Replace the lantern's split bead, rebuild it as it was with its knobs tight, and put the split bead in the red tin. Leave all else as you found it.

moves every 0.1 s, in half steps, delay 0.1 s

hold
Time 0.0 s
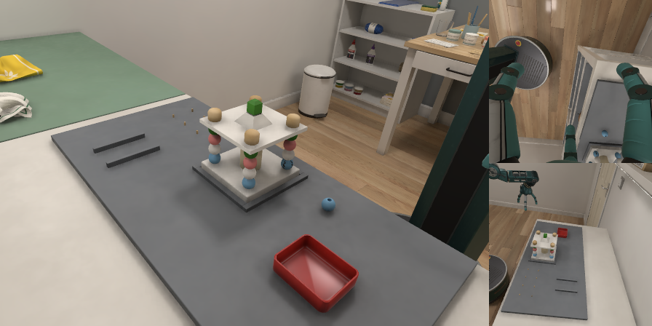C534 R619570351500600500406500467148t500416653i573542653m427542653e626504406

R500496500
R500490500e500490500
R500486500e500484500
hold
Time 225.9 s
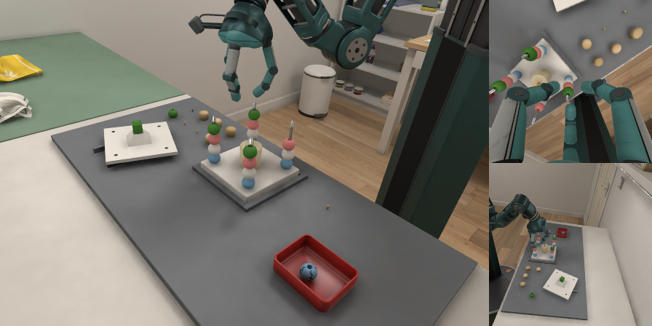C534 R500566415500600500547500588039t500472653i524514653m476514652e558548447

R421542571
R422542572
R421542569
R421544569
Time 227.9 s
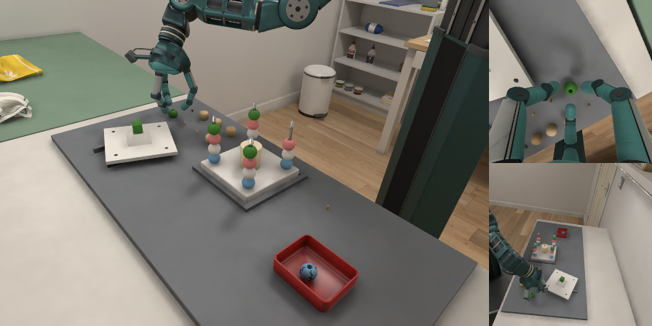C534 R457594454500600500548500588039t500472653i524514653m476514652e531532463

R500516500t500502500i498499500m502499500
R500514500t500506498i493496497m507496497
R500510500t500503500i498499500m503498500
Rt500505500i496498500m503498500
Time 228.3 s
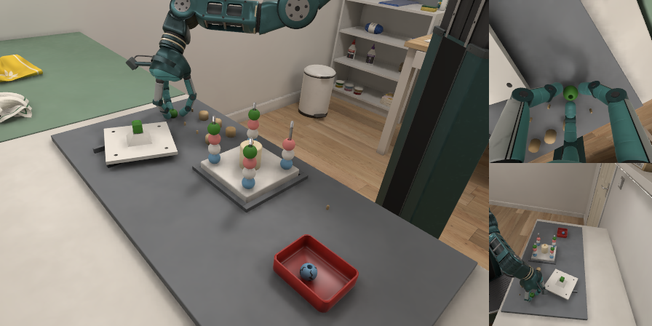C534 R457598454500600500548500588028t500478652i519511652m481511652e531532463

R500502500i500500501m502499501
Rt500503498i495497497m505497497
Rt500508495i488493493m512493493
Rt500514492i482490489m518490489
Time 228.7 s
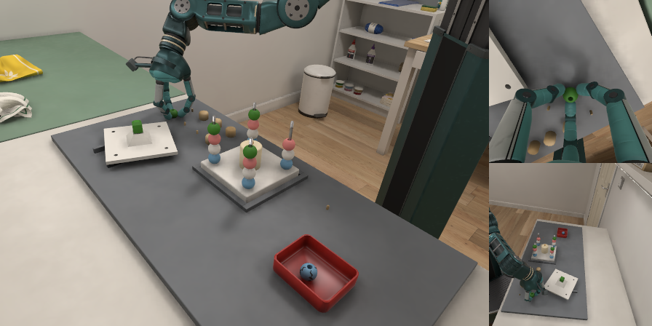C534 R457599454500600500548500588021t500481652i516510652m484509652e531532463

Ri483490491m516491491
R500498500t500513494i484491491
R500494500
R500486500
R500474500
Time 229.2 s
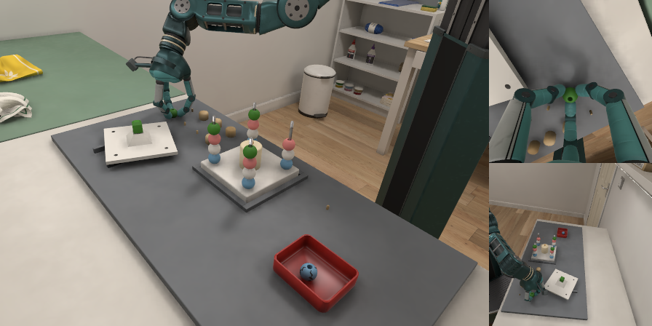C534 R457598454500600500548500588019t500482651i515509651m485509651e531532463

R502464496
R515450487
R530442474
R551440457
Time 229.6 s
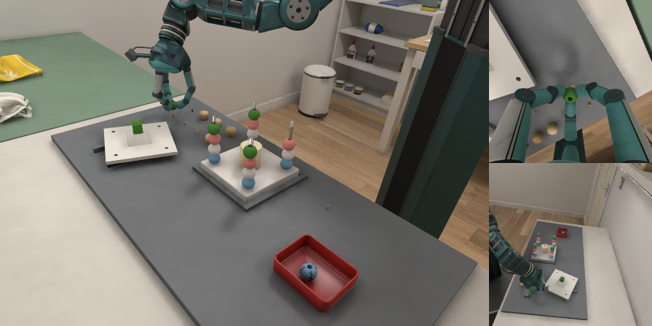C534 R458591453500600500548500588019t500482651i515509651m485509651e533533462

R564444444
R574450435
R578456432
R579460431501500498500
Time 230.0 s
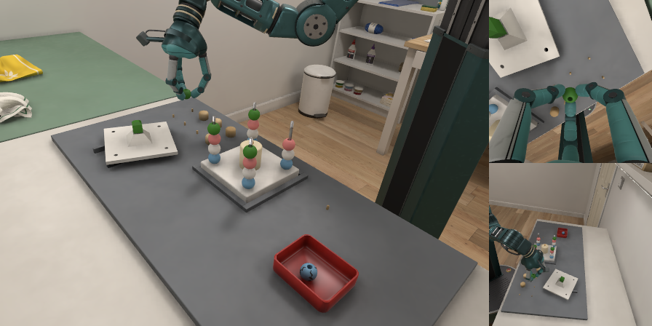C534 R470579443499600500548500588019t500482651i515509651m485509651e542541457

R577462430
R579466431
R579468431
R579468431
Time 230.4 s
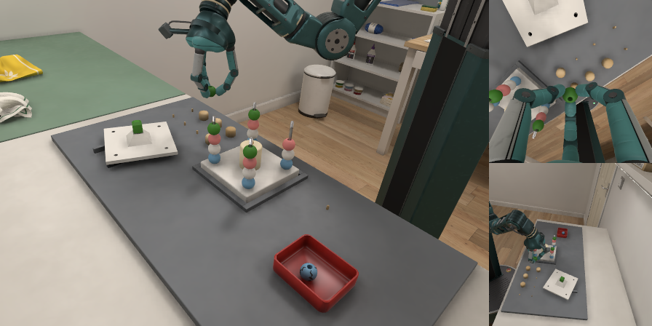C534 R486571428499600501548500588019t500482651i515509651m485509651e552546452

R579468429
R581470430
R581472430
R579474429
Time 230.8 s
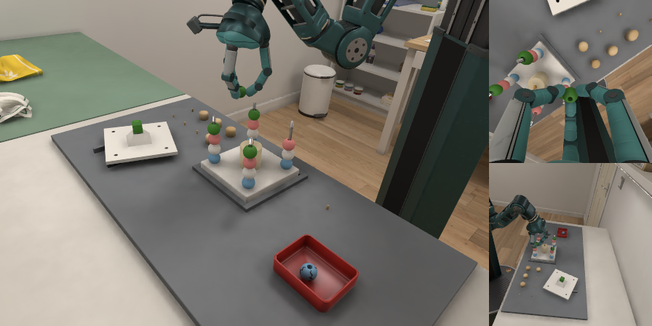C534 R503565413499600501548500588019t500482651i515509651m485509651e560549446

R579478429
R575486433498498499500
R566494443
R547502460
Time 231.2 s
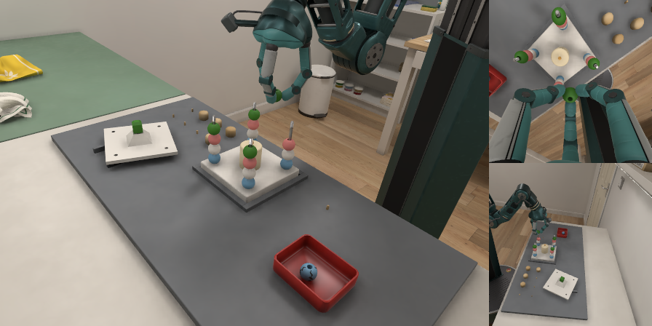C534 R519560399499600500548500588019t500482651i515509651m485509651e566550440

R526510477
R510510492
hold
hold
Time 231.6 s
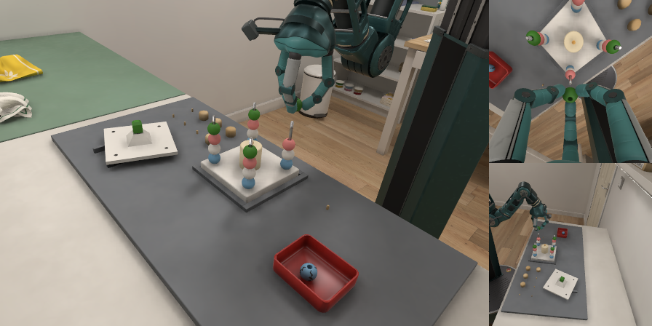C534 R526561393500600500547500588019t500482651i515509651m485509651e569550439

hold
R498510499
R496518500501500498500
R497522501i485490491m515490492
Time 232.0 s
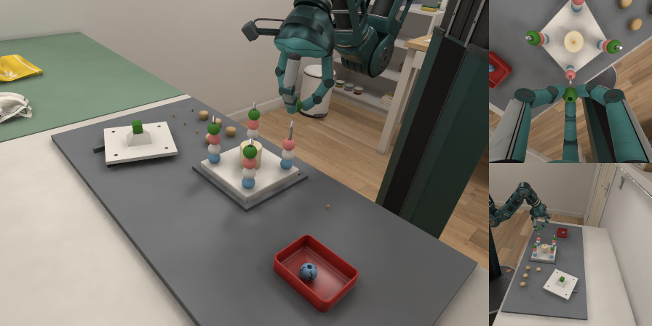C534 R526562393500600500547500588019t500482651i515509651m485509651e570551440

R497520501i485490491m515490492
R500518500i485490491m515490492
R500516500i485490491m515490491
R500514500i485490491m515490491
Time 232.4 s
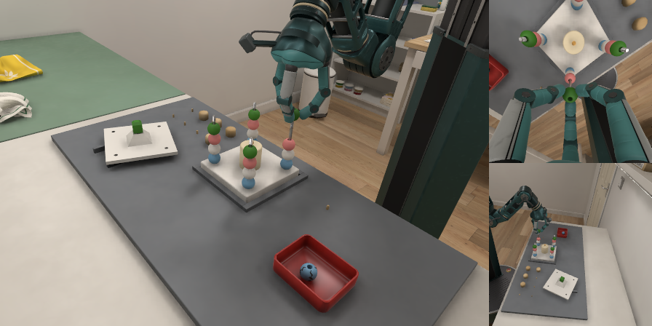C534 R525566393501600500547499588019t500482651i515509651m485509651e571551441

R500516500i485490491m515490491
R500518500i485490491m515490491
R500520500i485489491m514490491
R500520500i485489491m514490491
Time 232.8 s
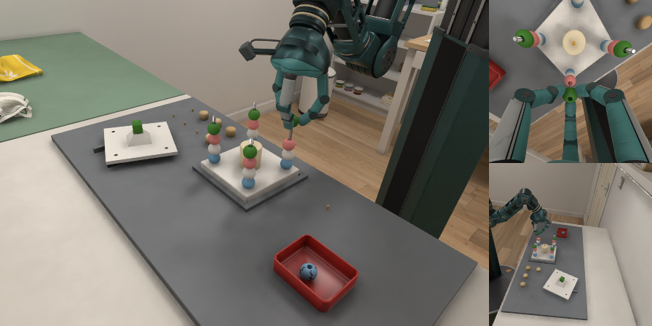C534 R525570393501600500547499588019t500482651i515509651m485509651e573552443

R500522500i485489491m514490491
R500522500i485489491m514490492
R500518500t500510496i489492494m511492494
R500514500t500503498i496497498m504497498
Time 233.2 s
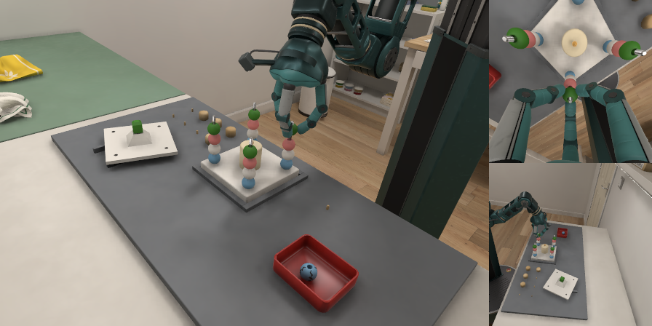C534 R525574393501600500547499588019t500482651i515509651m485509651e575553444

R500510500t500499500i501500500m499500500
Rt500499500m499501500
Rt500499500i501501500m499501500
Rt500498500i502501500m498501500
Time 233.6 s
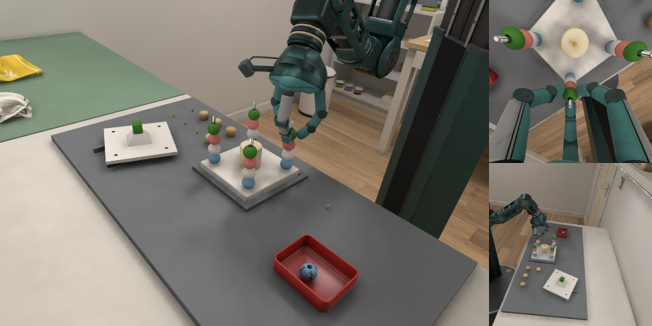C534 R525576393501600500547500588023t500480652i517510651m483510652e576553445

Rt500494500i505503500m495503500
Rt500493500i506503500m494503500
Ri505503501m495503501
Rt500498501
